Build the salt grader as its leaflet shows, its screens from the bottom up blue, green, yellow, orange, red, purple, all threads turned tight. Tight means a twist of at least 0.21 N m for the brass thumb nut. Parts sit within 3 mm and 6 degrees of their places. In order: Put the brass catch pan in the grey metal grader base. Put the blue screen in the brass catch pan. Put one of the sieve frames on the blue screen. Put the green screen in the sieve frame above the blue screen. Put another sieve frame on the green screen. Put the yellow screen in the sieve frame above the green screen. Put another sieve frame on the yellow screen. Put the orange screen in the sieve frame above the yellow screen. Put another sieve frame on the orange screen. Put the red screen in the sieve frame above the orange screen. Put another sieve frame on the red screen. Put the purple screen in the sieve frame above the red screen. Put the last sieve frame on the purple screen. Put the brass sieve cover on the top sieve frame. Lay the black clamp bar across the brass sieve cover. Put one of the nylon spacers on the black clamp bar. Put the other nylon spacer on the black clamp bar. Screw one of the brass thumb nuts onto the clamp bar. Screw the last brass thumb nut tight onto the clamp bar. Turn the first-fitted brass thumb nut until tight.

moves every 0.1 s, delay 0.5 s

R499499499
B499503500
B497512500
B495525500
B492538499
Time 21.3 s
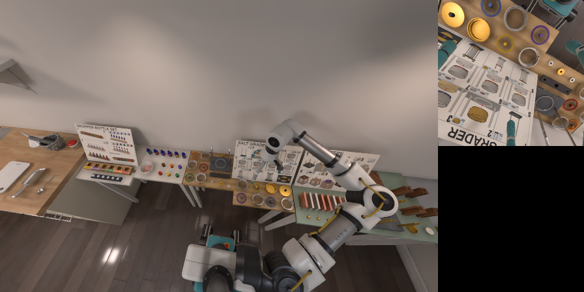C556 R561685337500600500401500516175t500404700i583548700m417548700e629626282

B490548499
B488555500
B487559500
R499499499 B487560499
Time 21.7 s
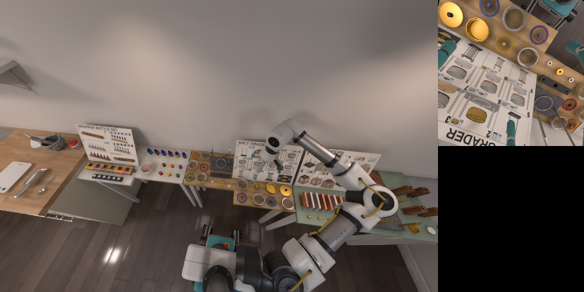C556 R559685337499600500401499516175t500404700i583548700m417548700e623626283

B487560499
B487558500
B488553500
B490545499
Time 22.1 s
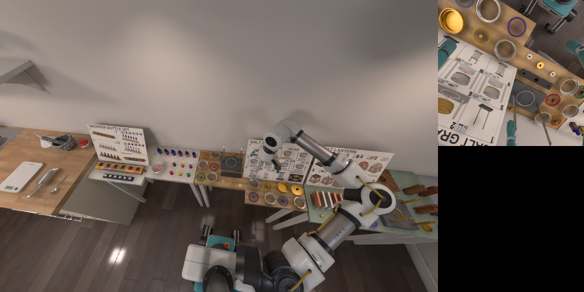C556 R558685337500600500401500515175t500404700i583548700m417548700e625625284

B492536499
B494525500
B497512500
hold
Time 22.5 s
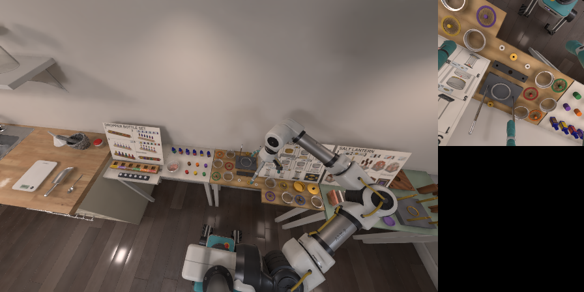C556 R562685337500600500401500516175t500404700i583548700m417548700e633626282

hold
R517506498500504500500t500503500i497499500m503499500 B500500500
R526512498500507500500t500509500i492496500m508496500
R538519499500511500500t500512500i490494500m510494500
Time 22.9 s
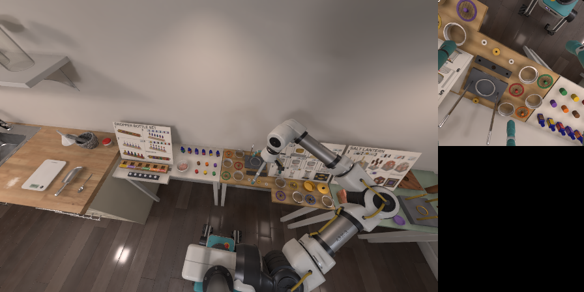C556 R564685337500600500401500515175t500404700i583548700m417548700e634627280

R546522499500513500500t500511500i491494500m509494500
R552525499500515499500t500511500i491494500m509494500
R555525499500515499500t500511500i491495500m509495500
R555526499500515499500t500511500i490495500m509495500
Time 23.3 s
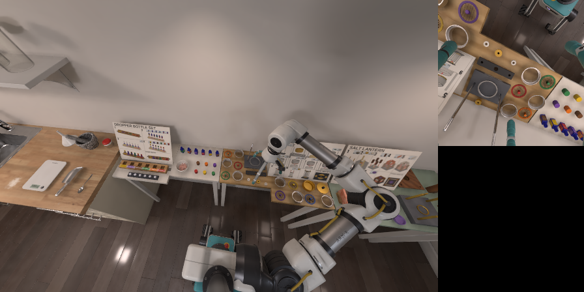C556 R568688337499600500402500521165t500411700i577545700m423545700e632628278

R555525499500515500500t500511500i490495500m510495500e516518468
R555525498501515500500t500511500i490494500m510495500e513516470
R555525498501515499500t500511500i491494500m510494500e511514472
R555526498500515499500t500511500i490494500m510494500e509514476
